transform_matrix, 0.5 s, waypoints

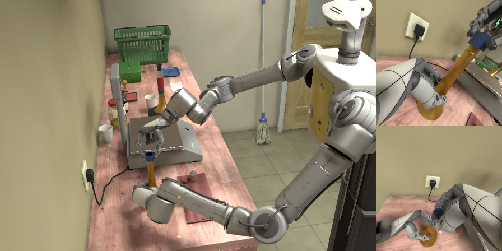R 718 27 218, 10 32 -94, 97 -26 1, 26, tips 15 28 134, 25 70 135, 7 71 135, -11 47 60. L 723 28 65, -21 -87 -45, -97 23 0, 29, tips 14 -24 134, 25 -67 136, 6 -71 134, -11 -69 131. Base. Camera 526 1115 941, 4 -87 -49, -100 -2 -4
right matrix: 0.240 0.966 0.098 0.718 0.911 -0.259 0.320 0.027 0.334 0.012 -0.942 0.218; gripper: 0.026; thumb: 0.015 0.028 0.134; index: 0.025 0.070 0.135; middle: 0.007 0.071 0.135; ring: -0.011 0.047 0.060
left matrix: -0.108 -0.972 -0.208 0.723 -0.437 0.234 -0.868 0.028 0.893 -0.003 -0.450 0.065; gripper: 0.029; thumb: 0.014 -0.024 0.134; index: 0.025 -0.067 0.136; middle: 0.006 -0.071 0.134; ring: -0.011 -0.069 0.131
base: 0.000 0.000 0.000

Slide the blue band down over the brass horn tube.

right matrix: 0.236 0.966 0.107 0.718 0.900 -0.259 0.350 0.027 0.366 0.014 -0.931 0.174; gripper: 0.011; thumb: 0.013 0.039 0.131; index: 0.025 0.065 0.134; middle: 0.006 0.065 0.132
left matrix: -0.107 -0.972 -0.209 0.723 -0.436 0.234 -0.869 0.029 0.894 -0.002 -0.448 0.065; gripper: 0.014; thumb: 0.009 -0.042 0.130; index: 0.023 -0.057 0.132; middle: 0.006 -0.067 0.133; ring: -0.010 -0.067 0.131
